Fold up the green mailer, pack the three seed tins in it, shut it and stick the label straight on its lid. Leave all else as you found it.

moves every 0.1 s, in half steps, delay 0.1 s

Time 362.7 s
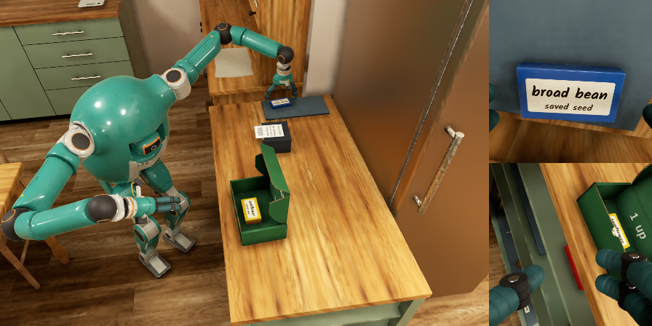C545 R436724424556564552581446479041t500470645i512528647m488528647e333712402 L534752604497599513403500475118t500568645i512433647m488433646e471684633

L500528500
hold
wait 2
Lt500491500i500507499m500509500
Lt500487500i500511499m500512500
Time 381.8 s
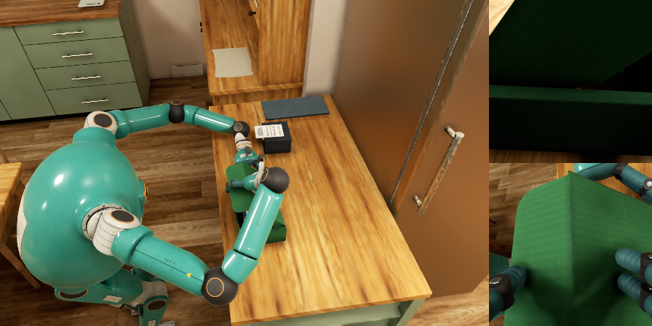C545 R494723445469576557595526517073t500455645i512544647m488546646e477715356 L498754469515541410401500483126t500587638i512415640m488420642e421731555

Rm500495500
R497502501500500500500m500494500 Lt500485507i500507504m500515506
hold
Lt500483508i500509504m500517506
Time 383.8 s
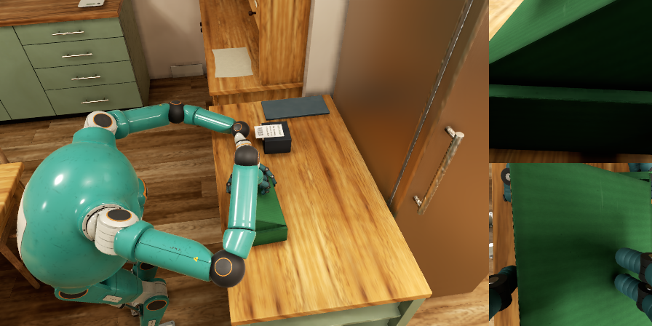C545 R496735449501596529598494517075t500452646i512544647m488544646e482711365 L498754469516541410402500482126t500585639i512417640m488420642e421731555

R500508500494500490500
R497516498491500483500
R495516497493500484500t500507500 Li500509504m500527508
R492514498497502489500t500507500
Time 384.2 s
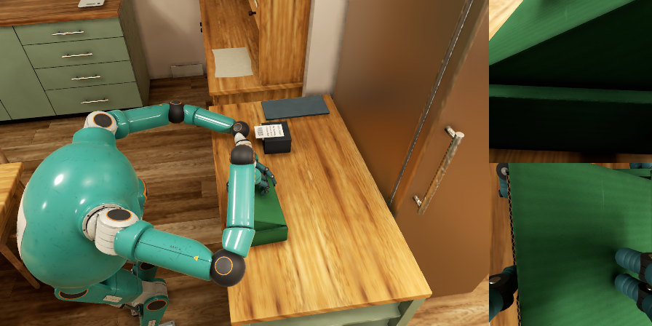C545 R496737449507596526598488518073t500454645i512544647m488544646e482710365 L498754469516541410402500482126t500585639i512417640m488420642e421731555

R490512497500502493500
R486512496501500494500
R481510496 Lt500482508m500528508
R475510495t500504500m500496501
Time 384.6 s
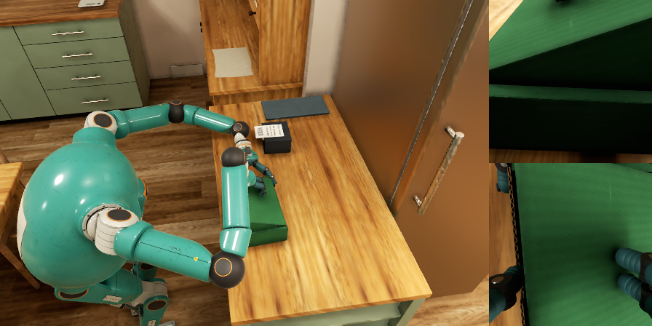C545 R493739448513596525597482517072t500457646i512544647m488547646e481711364 L498754469516541410402500482126t500585639i512417640m488420642e421731555

R474510494t500503500m500493501
R475508492498500508500t500499500m500490501
R492492486486500524500t500496500i500496500m500486500e506478513
R508472479478502533500t500495500m500485500e509450524
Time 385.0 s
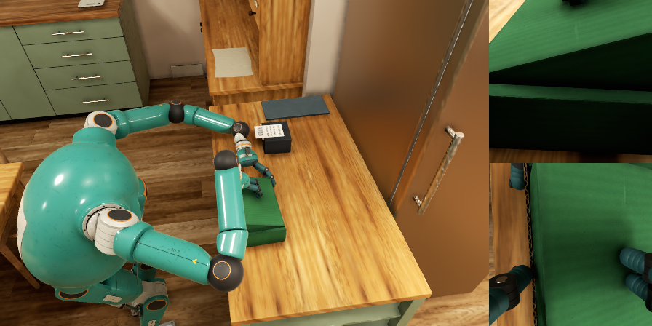C545 R489740447513596525597482517073t500460646i512546647m488553646e481711362 L498754469516541410401500483126t500586638i512418640m488421643e421731555

R479472481483502525500m500487500e501446503 Li500507503
R444486485m500497500e491458483
R444510488m500503500
R466526494m500504500
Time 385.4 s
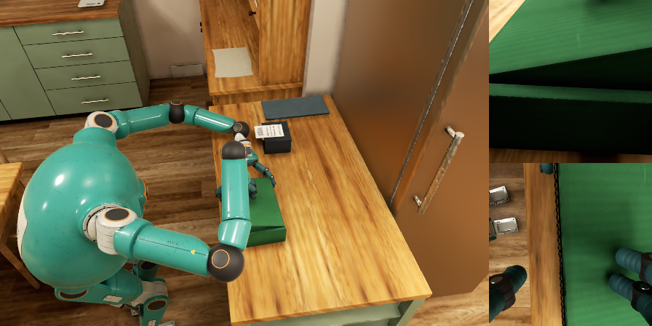C545 R484736443498599513598499518069t500455646i512544647m488540647e481701363 L498754469516541410401500483126t500586638i512418640m488421643e421731555

R487534499m500502500 Li500506503m500528508
R496532500
R498526499
R500522500
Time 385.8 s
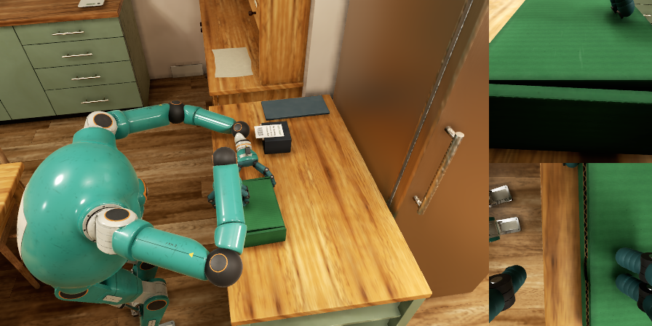C545 R479741442498599513598499518072t500455646i512544647m488545646e480703361 L498754469516541410401500483126t500587638i512418640m488421643e421731555

R500514500
Lt500482508i500505503
Rm500498501
hold
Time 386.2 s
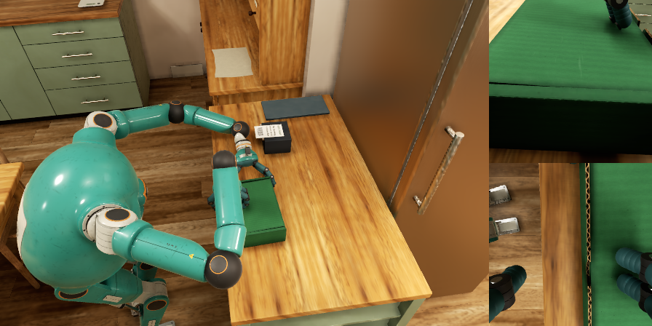C545 R479744442499599514598499518073t500455646i512544647m488546646e480704361 L498754469516541410401500483126t500587638i512418640m488422643e421731555

Rm500497501 Lt500486507i500504502m500521507
R502506501 Lt500495503i500501501m500507503
Lt500501500i500499500m500499500
Rm500496501 L502500501t500502498i500498498m500498498
Lt500502498i500497498m500497498
Lt500503497i500496497m500496497
Lt500509492i500489494m500485491
Lt500508493i500490494
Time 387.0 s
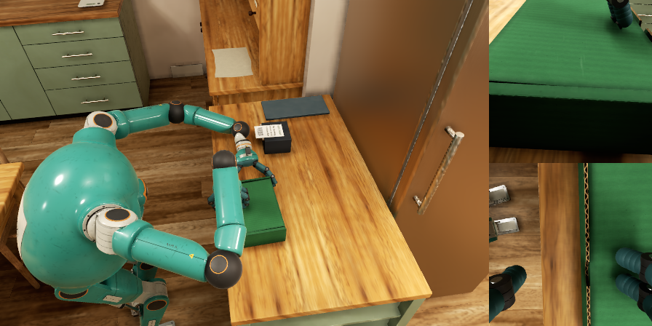C545 R479743442499599514598498517072t500455646i512544647m488545646e480704361 L498754469516541410402500483126t500592634i512413638m488417640e421731555

Lt500505496i500492495m500489493
Rm500496501 Li500496497
R500502500 L501500503m500497498
R500480500 L496492519i500498499
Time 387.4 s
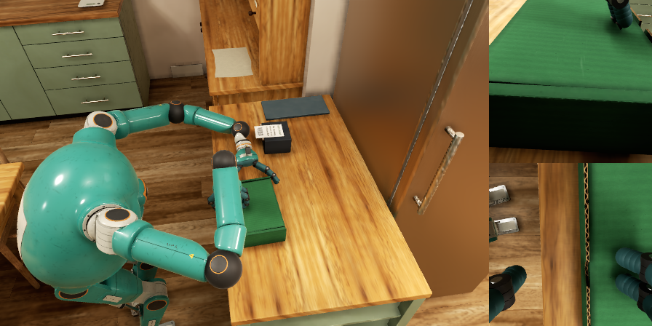C545 R479743442499599514598498517072t500455646i512544647m488545647e480704361 L498754469516541410402500483126t500598629i512404633m488405633e421731555

R500454500 L490482536
R500436500501502503500m500500499 L488466548500502500500
R500438500m500502499 L488456551
R502462501 L492448553e484468528
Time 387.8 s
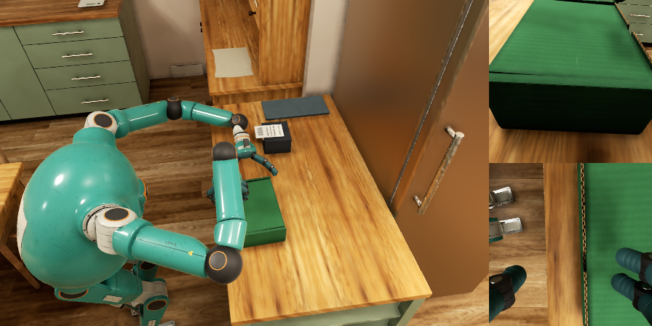C545 R479733442498599514599500517070t500455646i512544647m488541647e480700362 L496749477515541410401500483126t500598629i512402632m488403632e418729559

R502488501m500502500 L491450550e483468525
L493470531e489480514
R500500500 L498488511
hold
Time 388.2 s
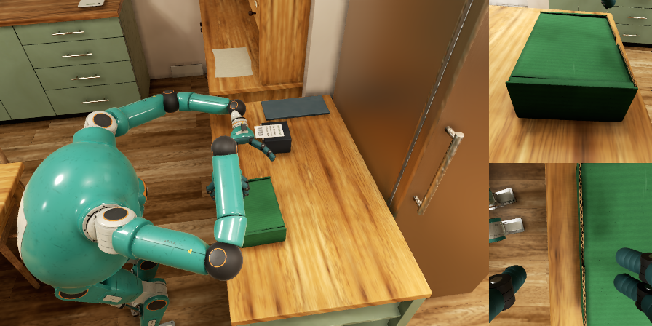C545 R479730442497599514599500517071t500455646i512544647m488543647e480698363 L495740485515541410401500483126t500598629i512402632m488403632e415723564

hold
hold
hold
R520494486500472496500t500508500i500492500m500492500 L498494508505498487500t500492507i500509506m500509506
R540486472501442491500t500512500i500488500m500488500 L495488516511496474500t500489509i500513508m500513508
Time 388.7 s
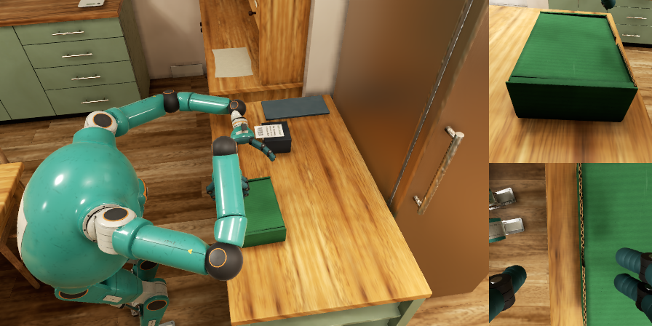C545 R479730442497599514598500519071t500455646i512544647m488543647e480698363 L495740486516541410401501483126t500598629i512402632m488403632e415723564

R548484466501432491500t500512500i500488500m500488500e485484470 L493482519513496470500t500488509m500512508
R548484466501432491500t500512500i500488500m500488500e484480472 L493482519515496471500t500488509i500509506m500511507
R550484467502430489500m500493500e490492482 L493484519516496470500t500489507i500512507m500511507
R549486469502430489500t500507498i500495499m500495499e491492483 L494484518514496469500t500489506i500511507m500512506
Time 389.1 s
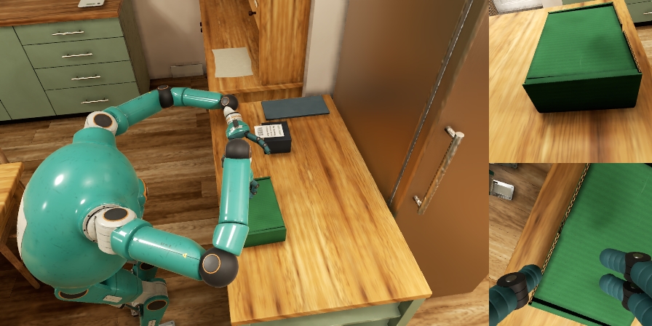C545 R490727434498599514576493564043t500470646i512530647m488530647e478696358 L494737490528545415405525481126t500584640i512416640m488417642e409721569

R548486466499430490500t500503500i500497500m500497500e489486484 L494486518513496470500t500488504i500511505m500512504
R548482466499430490500t500506499i500496499m500496499e490486489 L493482519513496470500i500511503m500511502
R548486466501430491500t500513496i500490497m500490497e495496492 L492486521515496471500i500510501m500513501
R547486468502430489500t500502500i500499500m500498500e494490494 L495488520515496471500t500498500i500513500m500512500
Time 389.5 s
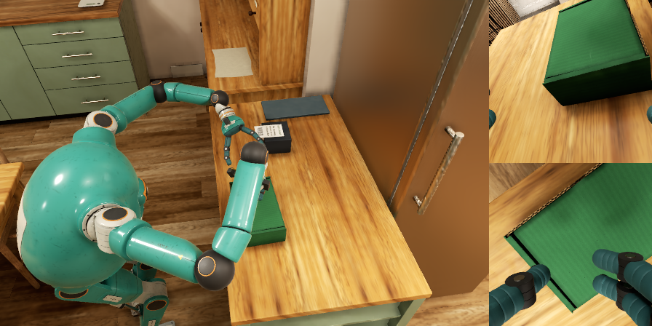C545 R501724427497599514534488593031t500476645i512525646m488525646e476694355 L493734494541546421414547482123t500571646i512430647m488432647e402717573

R547484468502430489500t500508498i500494499m500493499e494488494 L496488523516494472500t500496500i500511500m500511500
R543484470501436491500t500494503i500502502m500502502e497492498 L495494527517492475500t500490500i500511500m500511500
R527492481500460493500 L495498532517490475500t500490500i500512500m500511500
R510498494 L497502536518488478500t500490500i500512500m500511500
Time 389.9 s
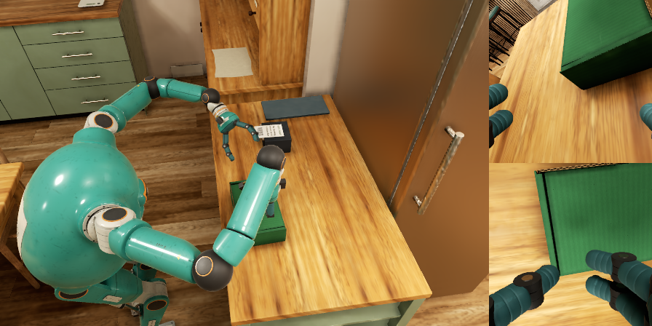C545 R510720421497599514487486598023t500481644i512521646m488520646e475692354 L492731500554545429426566485101t500564646i512444647m488447647e396715577

Rt500497500 L499502537519484479500t500492500i500512500m500511500
R499500502500500500500i500501500m500501500 L498506538521484480500t500492500i500512500m500512500
L497506540521484480500t500491500i500512500m500512500
L499506541519484479500t500490500i500512500m500512500
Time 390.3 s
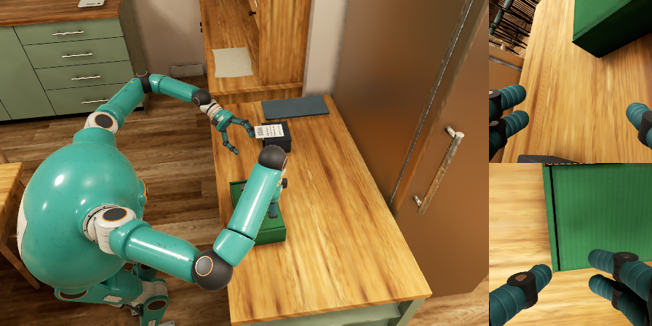C545 R511720420498599514484486598029t500476645i512522647m488522647e475692354 L492732508569545443439579489077t500553646i512459647m488460647e388710580

R500500500 L500508539518484481500t500490500i500512500m500512500e473484507
L500510539517486482500t500490500i500512500m500512500
L499510541516488484500t500491500i500512500m500507500
L501514545513490487500t500489500i500505500m500506500
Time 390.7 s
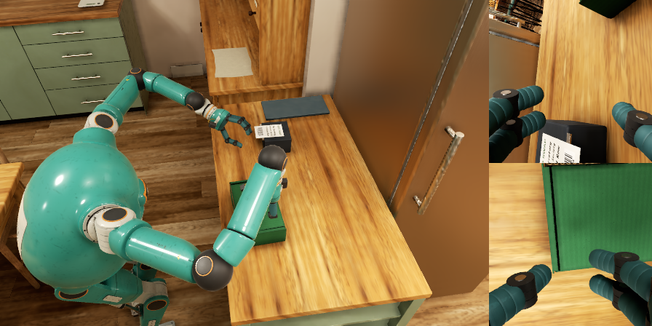C545 R511720420498599514484486598030t500476645i512523646m488523647e475692354 L492734517580541457452588494051t500541646i512472647m488474647e381707582

L503516546510492492500t500488500i500505500m500504500
L505518547506496494500t500487500
L505520547t500497499i500503499m500503499
L505522547t500491497i500508498m500508498
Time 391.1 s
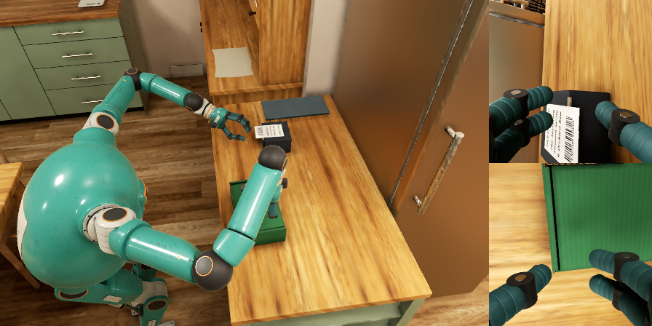C545 R511720420498599514484486598030t500476645i512523646m488523647e475692354 L493737527585538463458591497032t500528646i512478647m488478647e376708583

L504524549t500497499i500501499m500501499
L503522546500498500500t500490498i500505499m500505499
L503512530t500500501i500497501m500496501
Lt500499500i500501500m500501500
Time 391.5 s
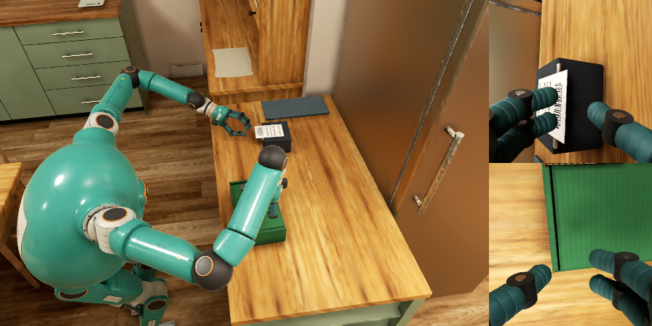C545 R511720420498599514484486598030t500476645i512523646m488523647e475692354 L493742537585538464458591497021t500521644i512483645m488483645e374706583

Lt500502501i500496501m500496501
hold
hold
hold
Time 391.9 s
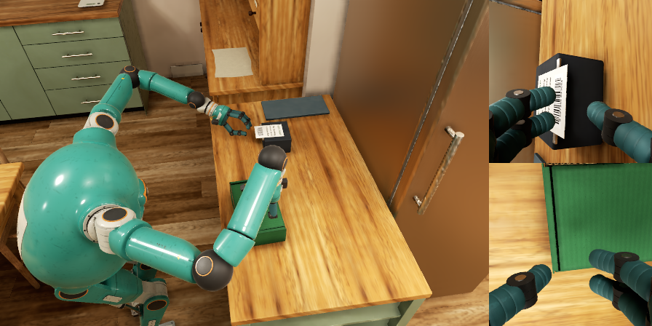C545 R511720420498599514484486598030t500476645i512523646m488523647e475692354 L493742538585538464458591497026t500522645i512480646m488480646e374705583

L515508502e515498498
L531514507500502500500e528504496
L538512506e534510494
L532512505500502500500
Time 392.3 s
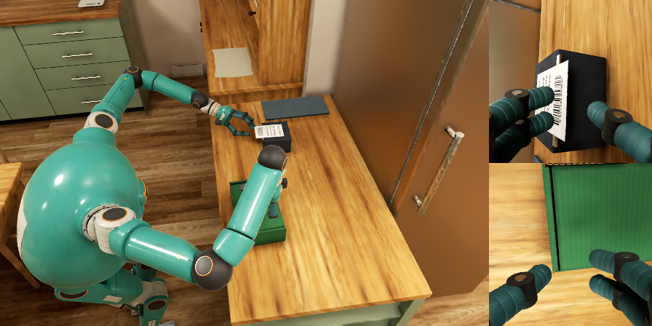C545 R511720420498599514484486598030t500476645i512523646m488523647e475692354 L498744538585538463458591497026t500522645i512479646m488479646e377705583

L527504505
L523504504
L513502501
L504502500
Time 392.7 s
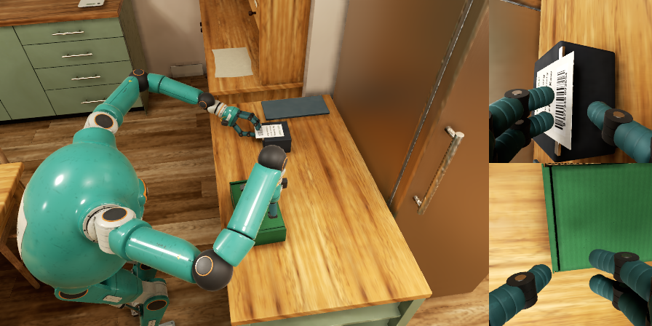C545 R511720420498599514484486598030t500476645i512523646m488523647e475692354 L503745539584538462458591498026t500522645i512479646m488479646e382709582

hold
hold
Lt500496500i500505500m500505500
hold
Lt500496500m500505500
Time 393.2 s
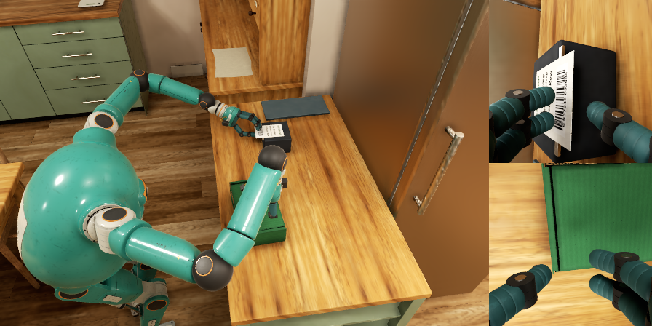C545 R511720420498599514484486598030t500476645i512523646m488523647e475692354 L504745539584538463458591498023t500521645i512481647m488481647e383709582

Lt500496500i500505500m500505500
Lt500496500i500505500m500505500
Lt500496500i500505500m500505500
Lt500496500i500505500m500502500
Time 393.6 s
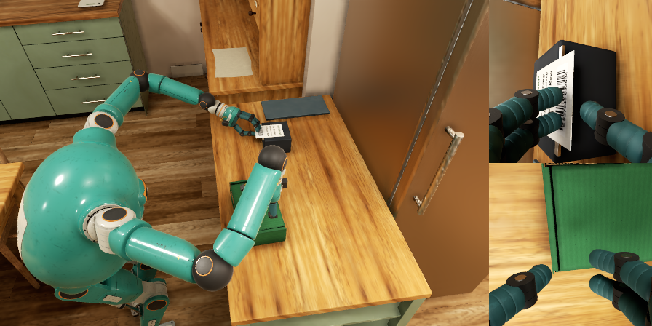C545 R511720420498599514484486598030t500476645i512523646m488523647e475692354 L504745539584538463458591498012t500516645i512487647m488486647e383709582

L500500500t500496501i500505500m500500499
Lt500496500i500505500m500500499
Lt500496500i500505500
Lt500495500i500501500
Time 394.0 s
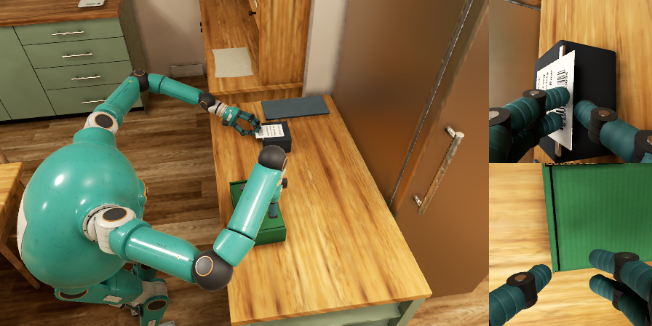C545 R511720420498599514484486598030t500476645i512523646m488523647e475692354 L504745539584538463458591498005t500511645i512491647m488486646e383709582

Lt500495500m500499500
Lt500499500i500502499m500499500
Lt500498498i500506498m500503499
Lt500493496i500509496m500507498
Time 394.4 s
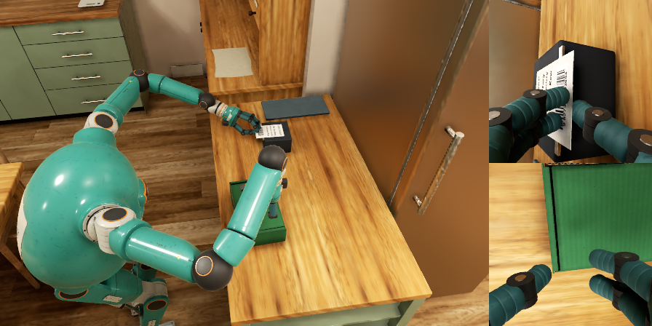C545 R511720420498599514484486598030t500476645i512523646m488523647e475692354 L503745539584538463458591498002t500508646i512491647m488486646e383709582

Lt500489494i500512495m500510497
hold
hold
hold
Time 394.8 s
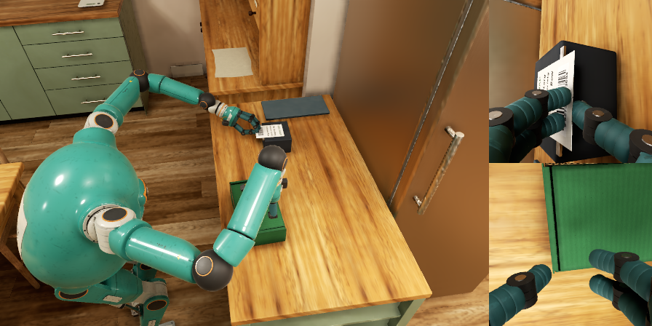C545 R511720420498599514484486598030t500476645i512523646m488523647e475692354 L504745539585538463458591498000t500507644i512493647m488489646e383709582

hold
L499500502
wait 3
L497494501
L497480501
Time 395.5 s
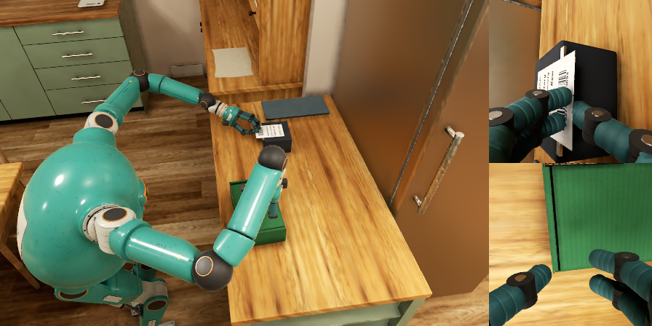C545 R511720420498599514484486598030t500476645i512523646m488523647e475692354 L504745539585538463458591498000t500506644i512493647m488489646e383709582

L495468501
L493460500
L494456499t500497499i500507497m500503499
L494452499m500502499
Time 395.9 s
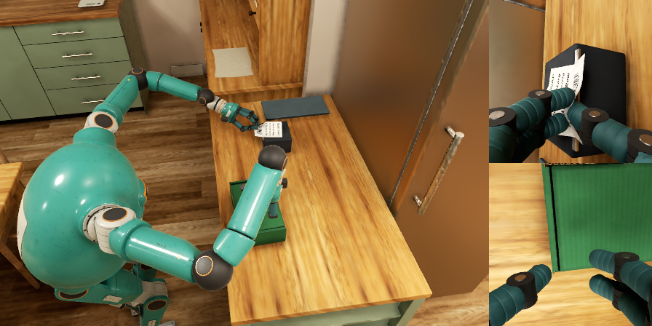C545 R511720420498599514484486598030t500476645i512523646m488523647e475692354 L503739539584538463458591498000t500503643i512496646m488492645e381707582

L492448498i500506498
L489442498i500505498
L491454499
L496478500
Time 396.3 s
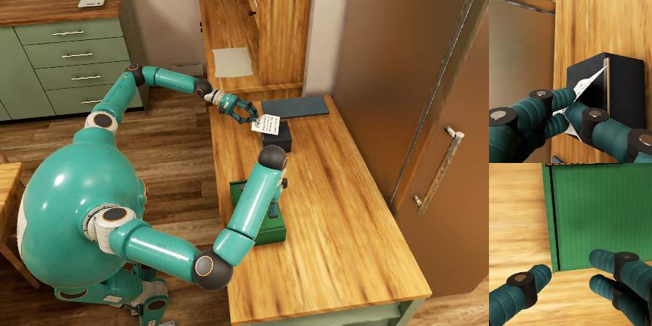C545 R511720420498599514484486598030t500476645i512523646m488523647e475692354 L501728539584538463458591498000t500504643i512496646m488492645e379702582

L500496500
hold
hold
Lt500508503i500497502m500504500
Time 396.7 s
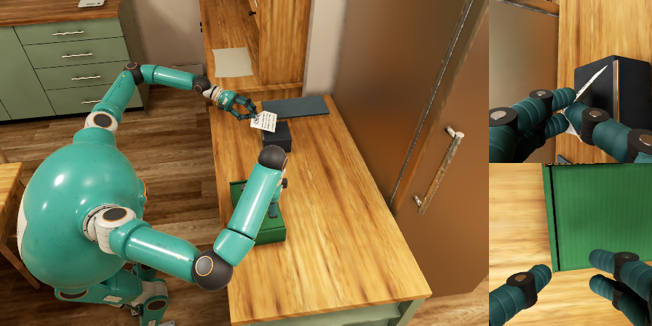C545 R511720420498599514484486598030t500476645i512523646m488523647e475692354 L501725539584538463458591498000t500504643i512496646m488492645e379701582

L500500500t500512505i500496503
Lt500514505i500495503
Lt500511503i500498500m500500501
Lt500503501i500501499m500497502
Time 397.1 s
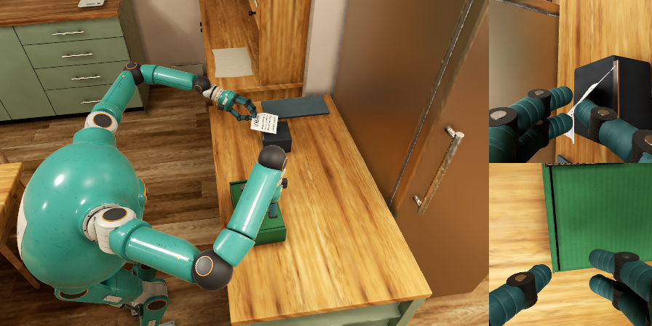C545 R511720420498599514484486598030t500476645i512523646m488523647e475692354 L501725539584538463458591498003t500514648i512493649m488495645e379701582

Lt500493498
Lt500487496
Lt500487495m500499500
Lt500487495
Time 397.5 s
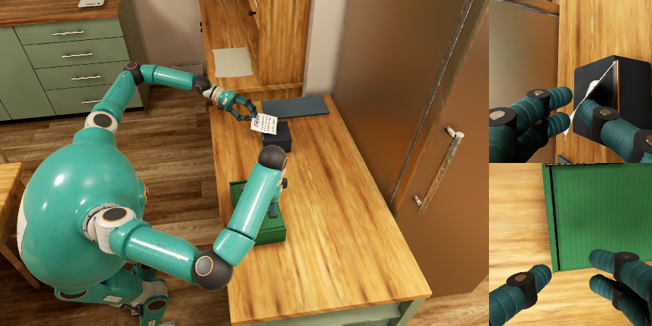C545 R511720420498599514484486598030t500476645i512523646m488523647e475692354 L501725539584538463458591498002t500512647i512493648m488493647e379701582

Lt500490495
Lt500495497i500501499
Lt500501500i500503499
Lt500505501i500505497m500502499
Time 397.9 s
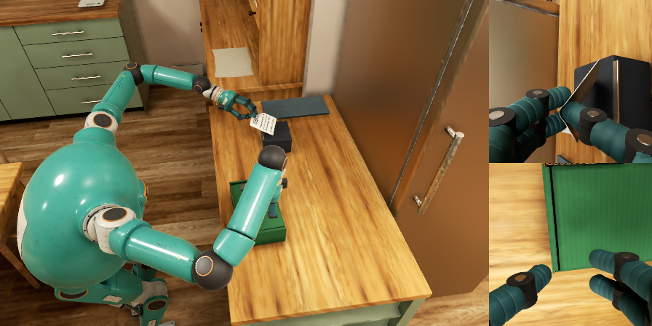C545 R511720420498599514484486598030t500476645i512523646m488523647e475692354 L501725539584538463458591498000t500502643i512492648m488491647e379701582

Lt500508503i500506497m500503499
Lt500510503i500506497m500503499
Lt500509503i500504499m500501500
Lt500505501i500499501m500499500
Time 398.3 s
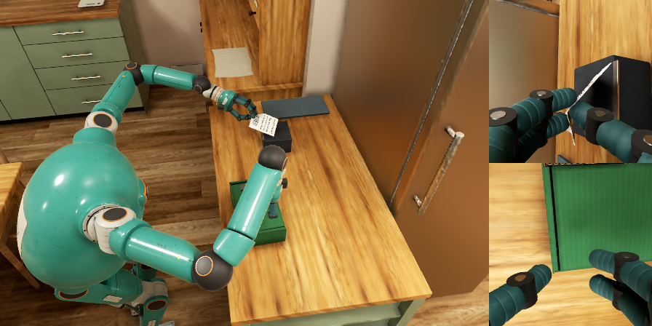C545 R511720420498599514484486598030t500476645i512523646m488523647e475692354 L501725539584538463458591498000t500510645i512497645m488493646e379701582

Lt500498500i500496502
Lt500491498
hold
Lt500490497
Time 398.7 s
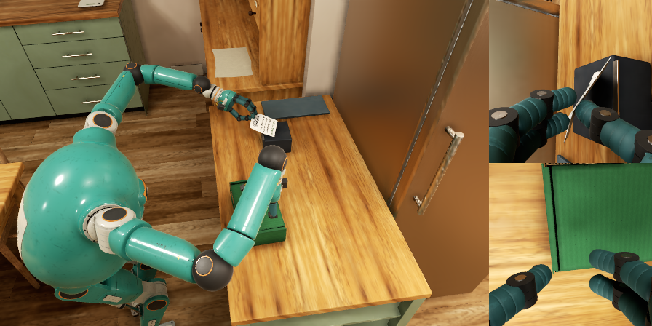C545 R511720420498599514484486598030t500476645i512523646m488523647e475692354 L501725539584538463458591498000t500511646i512496646m488492646e379701582

Lt500491496
hold
Lt500497497
Lt500501499m500502501
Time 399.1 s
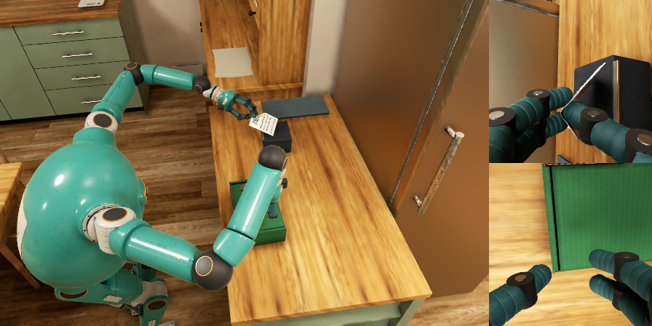C545 R511720420498599514484486598030t500476645i512523646m488523647e475692354 L501725539584538463458591498000t500503643i512493647m488491646e379701582

Lt500505500i500496499m500495500
Lt500509502m500496499
Lt500510504m500496500
Lt500509504i500494501m500495500
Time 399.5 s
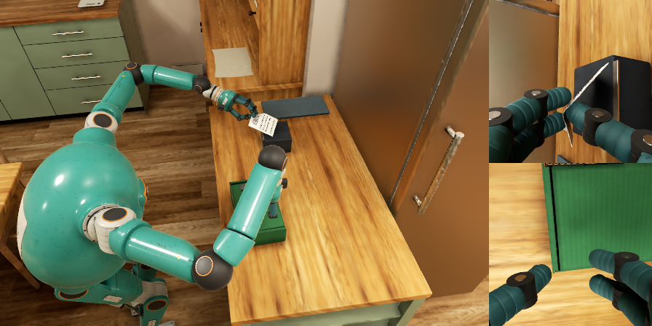C545 R511720420498599514484486598030t500476645i512523646m488523647e475692354 L501725539584538463458591498000t500507643i512491646m488489646e379701582

Lt500502503i500495501
Lt500495501
Lt500493499m500499500
Lt500489496
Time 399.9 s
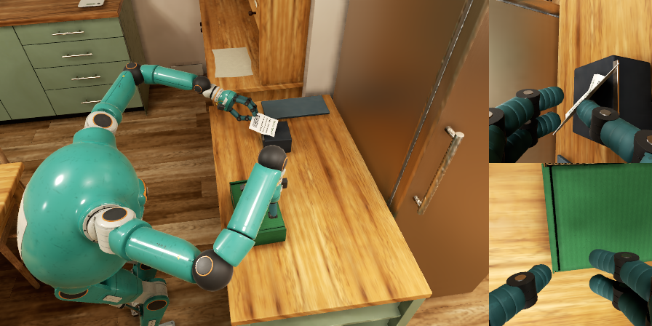C545 R511720420498599514484486598030t500476645i512523646m488523647e475692354 L501725539584538463458591498010t500513647i512486647m488484646e379701582

Lt500489495
hold
Lt500498497
Lt500505499
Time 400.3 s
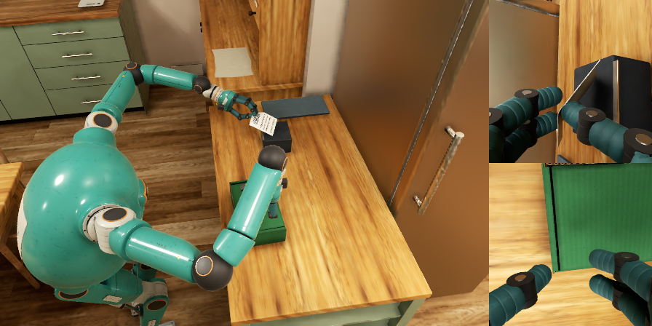C545 R511720420498599514484486598030t500476645i512523646m488523647e475692354 L501725539584538463458591498000t500501643i512485647m488484646e379701582

Lt500506500
Lt500509503
Lt500512505
Lt500509504
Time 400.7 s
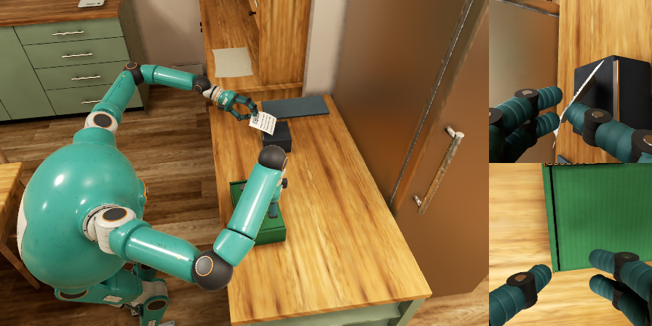C545 R511720420498599514484486598030t500476645i512523646m488523647e475692354 L501725539584538463458591498004t500506642i512485647m488484646e379701582

Lt500503503
Lt500496501
Lt500494500
Lt500491498
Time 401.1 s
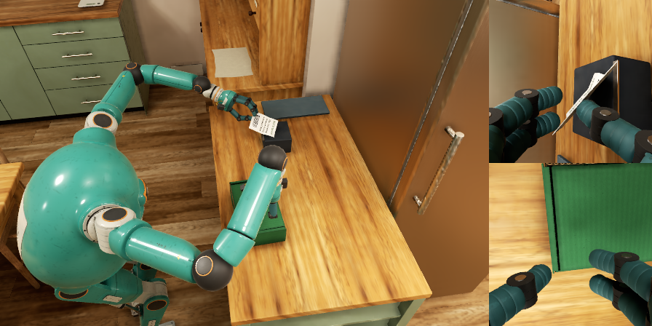C545 R511720420498599514484486598030t500476645i512523646m488523647e475692354 L501725539584538463458591498011t500513647i512485647m488484646e379701582

Lt500489495
Lt500491495
Lt500496497
Lt500503499
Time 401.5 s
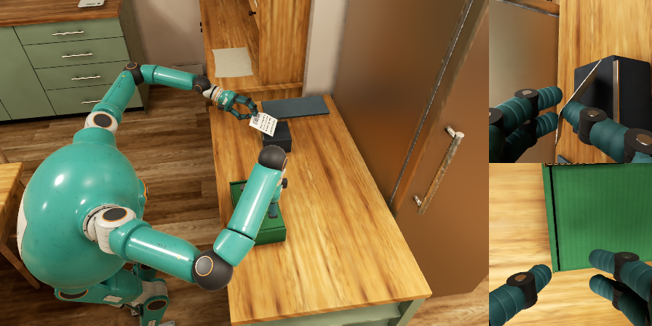C545 R511720420498599514484486598030t500476645i512523646m488523647e475692354 L501725539584538463458591498000t500501643i512485647m488484646e379701582

Lt500507501
Lt500509502
Lt500511504
Lt500510504
